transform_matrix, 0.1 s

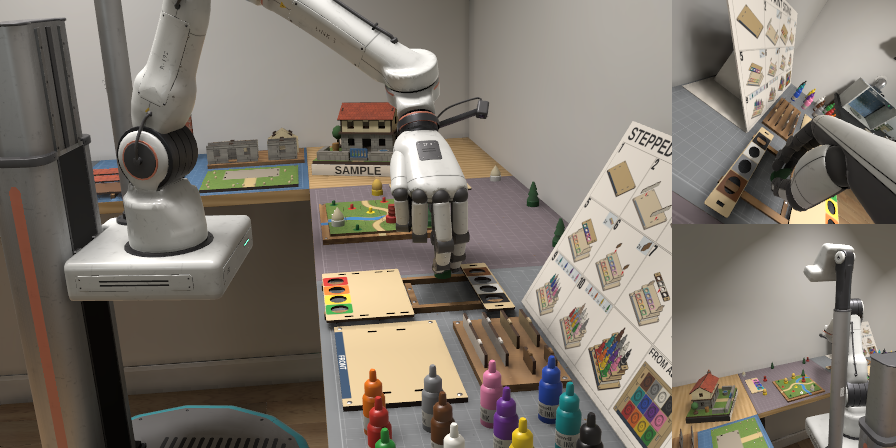R 581 -246 60, 0 0 -100, 17 -98 0, 12, tips 21 50 176, 34 80 178, 9 86 178, -14 58 84, -30 58 76. Base. Camera 542 -1332 464, -11 95 -30, 99 10 -5
matrix: 0.985 0.174 0.000 0.581 0.174 -0.985 0.003 -0.246 0.000 -0.003 -1.000 0.060; gripper: 0.012; thumb: 0.021 0.050 0.176; index: 0.034 0.080 0.178; middle: 0.009 0.086 0.178; ring: -0.014 0.058 0.084; little: -0.030 0.058 0.076
base: 0.000 0.000 0.000

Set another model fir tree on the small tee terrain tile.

matrix: 0.980 0.200 -0.002 0.559 0.200 -0.980 0.004 -0.207 -0.001 -0.004 -1.000 0.076; gripper: 0.000; thumb: 0.022 0.056 0.174; index: 0.033 0.076 0.177; middle: 0.009 0.082 0.176; ring: -0.015 0.059 0.081; little: -0.030 0.059 0.073
